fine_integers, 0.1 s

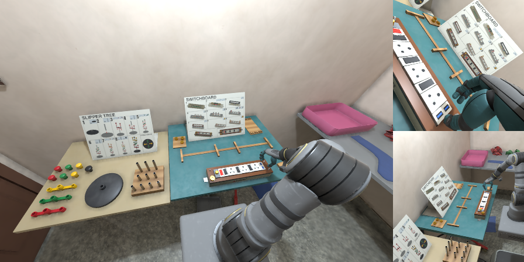R 331 -275 108, -1 0 -100, 97 23 -1, 30, tips 12 18 104, 20 60 105, 6 60 105. Base. Head -10 44. Camera 20 144 695, 71 -12 -69, -17 -98 0
33054,-27463,10839,-19420,-24601,93,2969,1222,1815,10406,1986,6039,10507,579,6048,10495,0,0,0,-1734,7664

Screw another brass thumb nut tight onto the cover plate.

33464,-26967,10773,-19370,-24643,89,2955,1241,1823,10408,1988,6018,10503,574,6027,10489,0,0,0,-1727,7667
